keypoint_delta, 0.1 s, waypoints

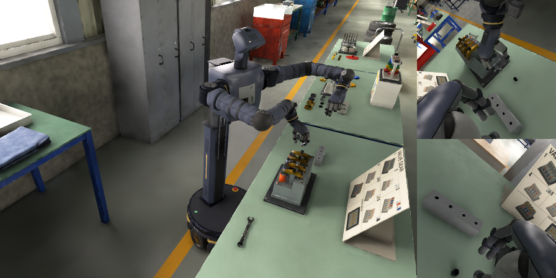R 521 857 1376, -1 100 0, 85 1 -52, 23, tips 15 28 124, 24 66 125, 6 66 126, -10 40 66, -21 39 60. L 704 735 1504, 0 100 0, 62 0 78, 23, tips 15 -27 124, 24 -66 125, 6 -66 125, -9 -40 66, -21 -39 59. Base. Camera 1823, 1 53 85, 100 -3 0

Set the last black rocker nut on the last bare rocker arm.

R500563506499501501508500498t501499500i500501500m500500500r500500500l500500500 L499500499504500504498500498t500500500i500498501m500499500r500500500l500500500 B500500500
